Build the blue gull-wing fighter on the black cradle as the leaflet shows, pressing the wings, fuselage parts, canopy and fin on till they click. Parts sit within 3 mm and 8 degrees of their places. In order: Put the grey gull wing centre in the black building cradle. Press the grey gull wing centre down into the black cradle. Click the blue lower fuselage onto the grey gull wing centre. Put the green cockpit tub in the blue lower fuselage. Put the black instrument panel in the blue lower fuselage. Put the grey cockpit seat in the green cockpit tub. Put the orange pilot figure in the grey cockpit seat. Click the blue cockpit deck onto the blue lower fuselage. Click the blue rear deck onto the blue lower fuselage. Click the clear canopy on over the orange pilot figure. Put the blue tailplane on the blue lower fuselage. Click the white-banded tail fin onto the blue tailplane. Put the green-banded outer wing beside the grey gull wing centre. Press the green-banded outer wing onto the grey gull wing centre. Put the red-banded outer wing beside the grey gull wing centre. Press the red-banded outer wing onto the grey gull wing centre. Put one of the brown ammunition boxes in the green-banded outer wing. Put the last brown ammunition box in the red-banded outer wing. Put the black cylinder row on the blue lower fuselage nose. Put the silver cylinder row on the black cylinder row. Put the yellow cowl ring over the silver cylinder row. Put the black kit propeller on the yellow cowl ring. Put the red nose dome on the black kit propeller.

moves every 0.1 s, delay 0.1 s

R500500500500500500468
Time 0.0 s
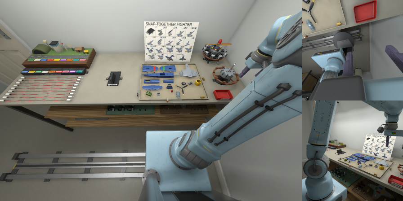C557 R617590342500600501600500499072e565516284

R498502504
R495506511
R491512522
R486519533
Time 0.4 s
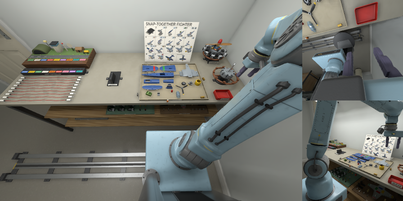C557 R616593347500600501600500499040e566517287

R483523540
R482523541
R482523542
R482524543
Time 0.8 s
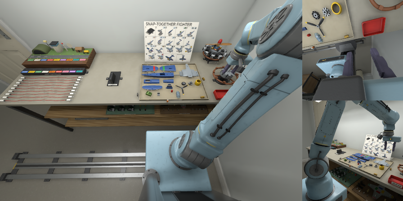C557 R608603365500600500600500499040e569522300

R482525542
R482524542
R482524543
R482524543
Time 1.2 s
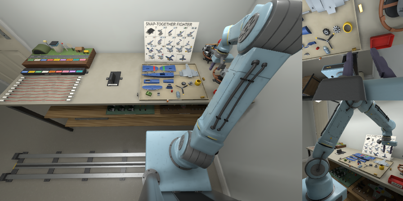C557 R601614383500600500600500499040e571529315

R482524542
R482524542
R482524542
R482524542
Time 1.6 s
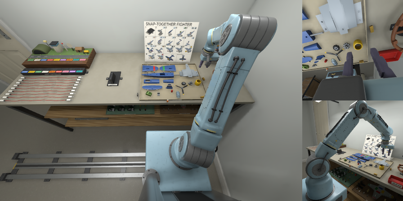C557 R593624402500600500600500499040e570541331

R482524542
R482524542
R484524539
R486523534
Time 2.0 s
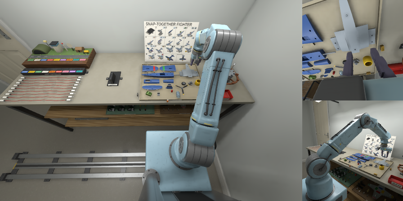C557 R585636422501600500600499499040e568556346

R490519525
R494516516
R497511508500500501500
hold
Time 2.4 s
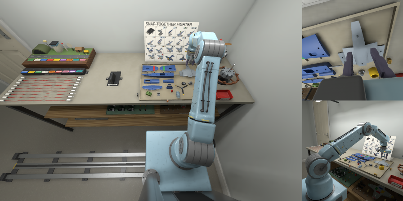C557 R583642428500600500600500500040e567566352

hold
R500500500
hold
hold
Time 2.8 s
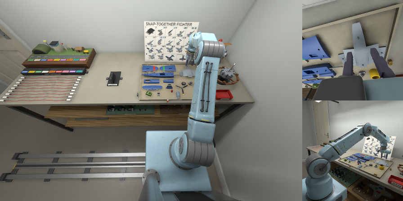C557 R583642428500600500600500500040e567567352

R500501500
R500507500
R501514501500500499500
R501518501
R501519500
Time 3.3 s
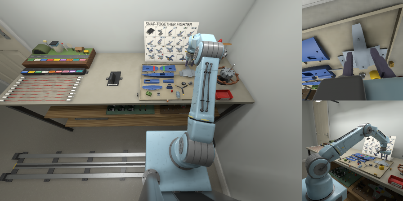C557 R583646429501600500600499499040e567569354

R501514500
R500509500
R500505500
hold
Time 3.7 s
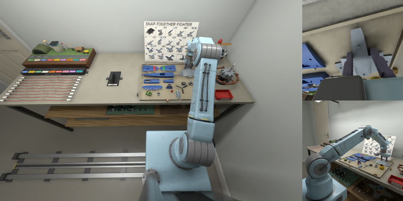C557 R583651429501600500600499500040e568571355

R500500500
R500499500500500500460
R500500500
hold
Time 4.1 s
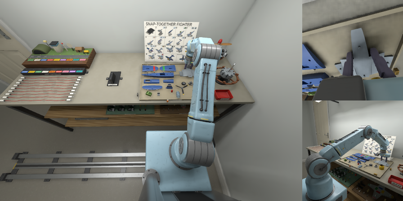C557 R583651429501600500600499500033e568571355

hold
hold
hold
R500500500
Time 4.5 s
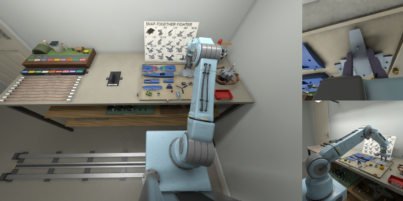C557 R583651429501600500600499499031e568571355

R500497500
R500492500
R500486500
R500484500
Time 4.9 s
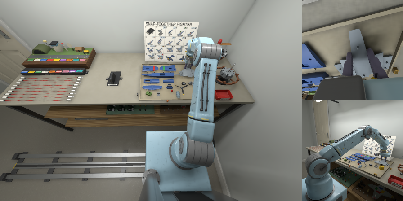C557 R583648429501600500600499499031e567569354

R500486500
R500489500
hold
hold
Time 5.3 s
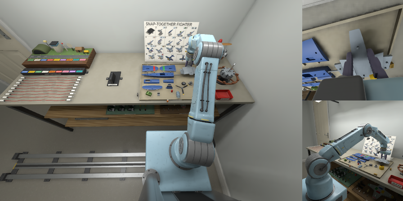C557 R583644429501600500600499500031e567568353

hold
R500498500
R500492500e501491499
R500484499e501483499
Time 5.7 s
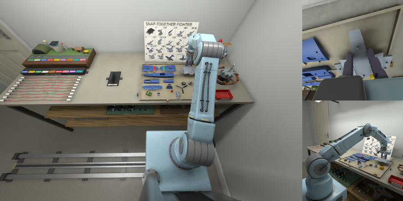C557 R583644429501600500600499500031e567567353

R500478499e500478499
R499474500e499477499
R500473501e499476499
R500476500e500477499
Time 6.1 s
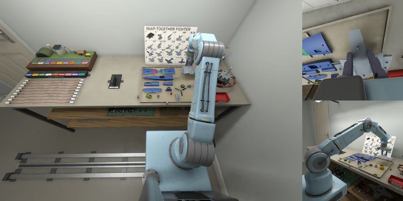C557 R583642429501600501600499500031e567567353

R500478500e500477500
R500477500e499477500
R500477500e499477500
R500481500e500478500
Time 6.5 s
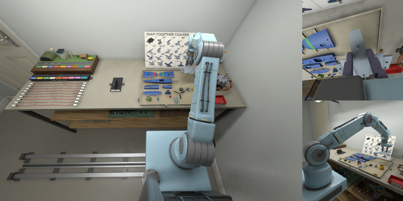C557 R583642429501600501600499500031e567568353

R500487499e501483501
hold
hold
hold
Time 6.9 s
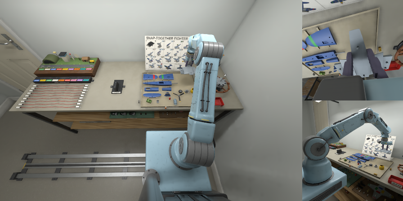C557 R583644428501600500600499499031e567568353

hold
hold
B500501500
B500505500
B500514500
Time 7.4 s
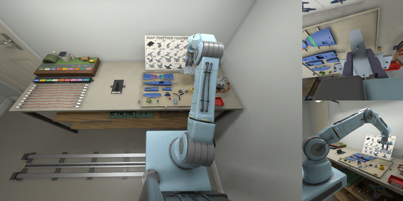C557 R583644428500600500600500500031e567567353

B500524500
B500533500
B500542500
B499549500
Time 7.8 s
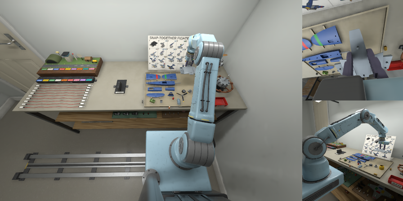C557 R583644429500600500600500500031e565567353

B499555500
B500559501
B500564501
R499499500 B500566500
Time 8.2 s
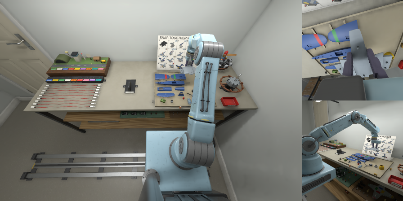C557 R583644428500600500600500500031e564567353

B500567500
B500566500
B500564500
B499561500
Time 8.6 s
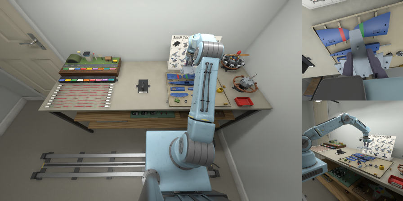C557 R583644429501600500600499500031e564567353

B499557500
B500552500
B500545501
B500537501
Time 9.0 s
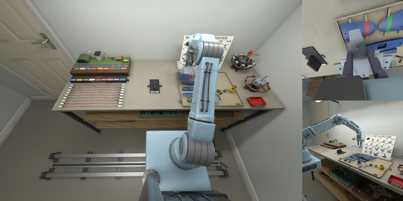C557 R583644429501600500600499500031e566567353

B500529500
B500520500
B500510500
hold
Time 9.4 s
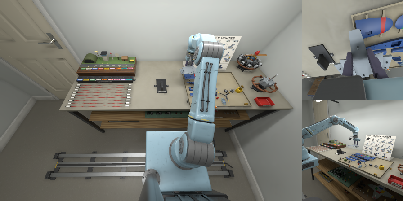C557 R583644429501600500600499499031e567567353

hold
R493502497 B500500500
R482504493
R469506488
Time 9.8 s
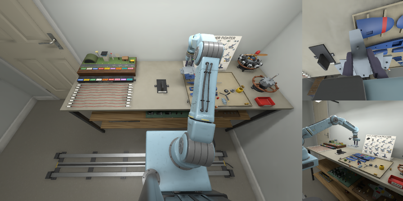C557 R581645428500600500600500500031e565566352

R461508485
R454511482
R451511481499501500500
R452511481
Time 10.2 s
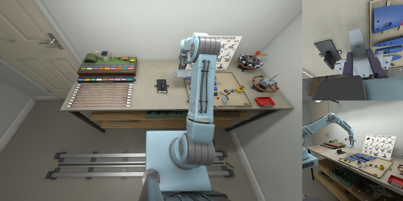C557 R561649420500600500600500499031e556559349

R452512481
R453511481500500500500
R453511482
R457512483
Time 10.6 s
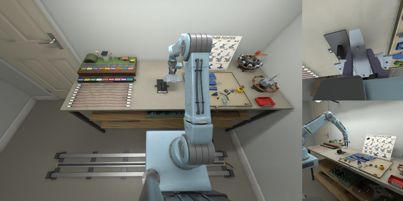C557 R543654414500600500600500498031e544556347

R464512485
R475512489500501500500
R485510494
R494507498
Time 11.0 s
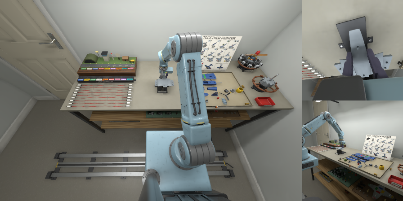C557 R528660408500600501600500497031e537556347

hold
hold
hold
R500505499499500500500
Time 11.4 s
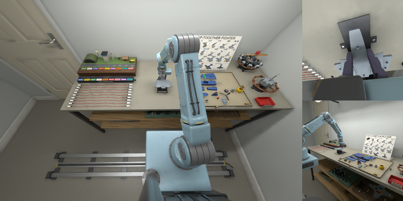C557 R528660408500600501600500497031e537557347

R500509498
R501510499
R501507500
R500505500
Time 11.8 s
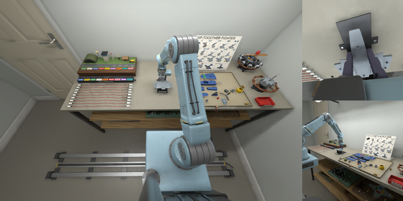C557 R528664408500600500600500497031e537559348

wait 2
R500501500
R499500500500500500510
R499500500500500500508
hold
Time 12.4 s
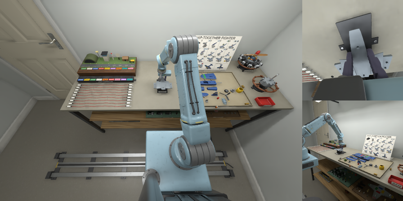C557 R528664408500600500600500497034e536559348

hold
hold
hold
R500494500
R500488500
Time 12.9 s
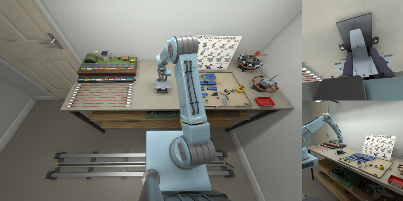C557 R528663408500600500600500497040e536558348

R501482498
R502481494500499500474
R504490482
R506501472500499500500
